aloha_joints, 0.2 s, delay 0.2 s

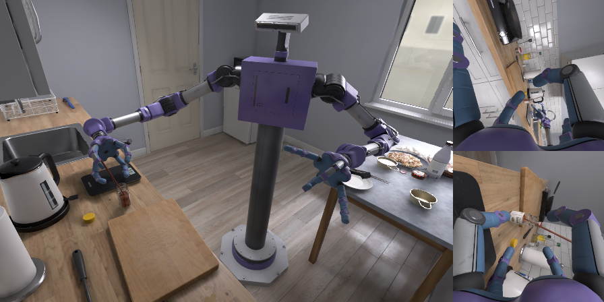R joints 13 58 65 -81 92 107, 617 -539 1019, 53 78 -33, 68 -16 71, 107, tips 0 -63 179, 64 0 179, 0 64 179, -64 0 179. L joints -21 53 135 36 -15 -127, 561 215 1113, 86 -51 -7, 32 42 85, 30, tips 0 25 163, 146 0 157, 0 -25 163, -146 0 157. Camera 1257 129 1572, -84 -26 -48, -31 95 4
[-0.361, 0.930, 2.352, 0.622, -0.259, -2.218, 0.15, 0.000, 0.025, 0.163, 0.146, 0.000, 0.157, 0.000, -0.025, 0.163, -0.146, 0.000, 0.157, 0.223, 1.021, 1.128, -1.415, 1.613, 1.864, 0.55, 0.000, -0.063, 0.179, 0.064, 0.000, 0.179, 0.000, 0.064, 0.179, -0.064, 0.000, 0.179]

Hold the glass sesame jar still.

[-0.213, 0.669, 2.368, 1.033, -0.688, -2.353, 0.15, 0.000, 0.025, 0.163, 0.146, 0.000, 0.157, 0.000, -0.025, 0.162, -0.146, 0.000, 0.157, 0.322, 0.877, 1.020, -1.476, 1.662, 1.849, 0.55, 0.000, -0.064, 0.179, 0.063, 0.000, 0.179, 0.000, 0.063, 0.179, -0.063, 0.000, 0.179]
